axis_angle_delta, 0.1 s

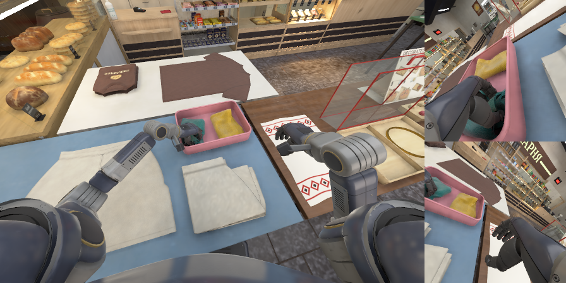R 387 -243 198, 17 0 -99, 99 0 17, 45, tips 15 17 125, 21 77 125, 4 77 125, -12 77 121, -28 80 109. L 528 85 29, 12 -13 -98, -63 76 -18, 28, tips 15 -24 124, 21 -65 125, 4 -69 125, -13 -64 122, -27 -65 109. Base. Head 0 54. Camera 105 0 613, 58 0 -81, 0 -100 0

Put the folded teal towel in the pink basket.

right position: 0.0 0.0 0.0; thumb: 0.0 0.0 0.0; index: 0.0 0.0 0.0; middle: 0.0 0.0 0.0; little: 0.1 0.0 0.0
left position: 0.0 0.0 0.0; gripper: 2.7; thumb: 0.0 -0.2 0.0; index: 0.0 0.1 0.0; middle: 0.0 0.0 0.0; ring: 0.1 0.1 -0.1; little: 0.0 0.1 0.0
